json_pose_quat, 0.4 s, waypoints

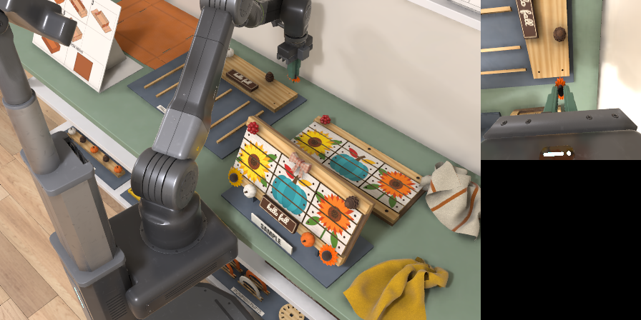R 670 246 121, 0 -1 -100, 99 11 0, 11. Base. Camera -300 -776 1229, 40 55 -73, 79 -61 -2
{"arm": {"position": [0.670, 0.246, 0.121], "rotation": [0.003, 0.666, 0.746, -0.001], "gripper": 0.011}, "base": [0.000, 0.000, 0.000]}

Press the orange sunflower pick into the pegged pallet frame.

{"arm": {"position": [0.638, 0.102, 0.130], "rotation": [0.006, 0.663, 0.749, -0.003], "gripper": 0.000}}
